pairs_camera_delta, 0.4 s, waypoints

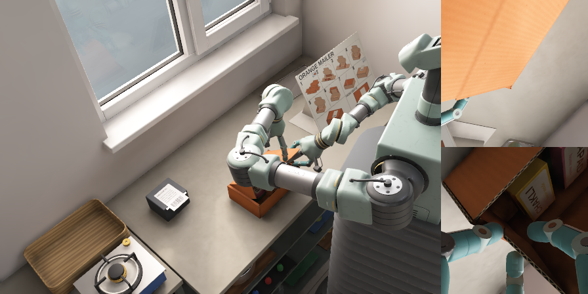R 267 49 1605, -56 43 71, -76 -61 -23, 27, tips 0 -21 146, 19 12 146, -18 11 146. L 164 -11 1493, -5 58 81, -96 20 -19, 142, tips 0 82 147, 71 -41 147, -72 -41 147. Base. Camera 1291, -13 -70 -70

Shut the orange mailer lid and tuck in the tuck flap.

R: position x=+23 y=-7 z=-21 grip=+4 thumb thumb_x=+0 thumb_y=-5 thumb_z=+1 index index_x=+1 index_y=+0 index_z=+0 middle middle_x=-1 middle_y=+1 middle_z=+0 | L: position x=+0 y=+0 z=+0 thumb thumb_x=+0 thumb_y=+0 thumb_z=+0 index index_x=+0 index_y=+0 index_z=+0 middle middle_x=+0 middle_y=+0 middle_z=+0 | base forward=+0 left=+0 turn_left=+0.0
